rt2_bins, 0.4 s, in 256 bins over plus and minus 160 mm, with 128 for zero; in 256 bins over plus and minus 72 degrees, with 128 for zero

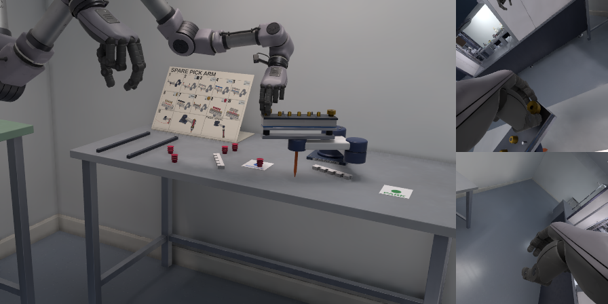R 480 -320 408, 1 0 -100, 100 -1 1, 32, tips 15 23 124, 23 71 125, 5 71 125, -11 40 66, -27 37 59. L 486 402 233, 0 0 -100, -20 98 0, 25, tips 14 -26 124, 22 -66 125, 5 -66 125, -12 -42 56, -28 -40 51. Base. Camera 1105 -1107 564, -43 86 -28, 89 45 3

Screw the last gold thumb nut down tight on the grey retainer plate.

0 128 128 128 128 128 128 169 128 128 128 128 128 128 128 128 128 128 128 128 128 128 128 129 127 128 128 128 200 174 128 131 128 128 126 128 128 125 128 128 128 128 128 128 128 128 128 128
